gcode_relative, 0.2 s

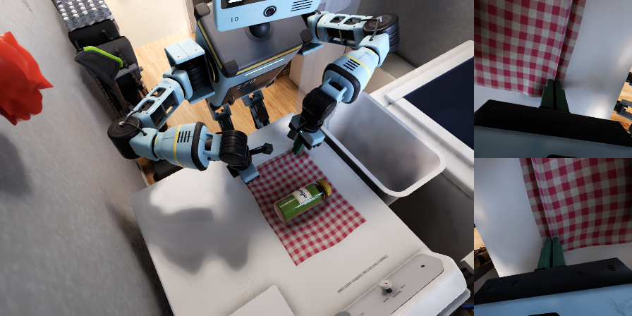R 471 -246 16, -1 22 -98, 100 -1 -1, 2. L 469 -56 16, -1 -21 -98, -100 0 1, 2. Base. Camera 820 -438 776, -48 21 -85, 49 87 -6

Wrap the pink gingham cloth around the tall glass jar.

T1 G91 G1 X8.9 Y0.1 Z22.9 A-0.1 B-0.4 C0.0 S0.0
T2 G91 G1 X10.5 Y0.1 Z22.8 A0.0 B0.0 C0.0 S5.0
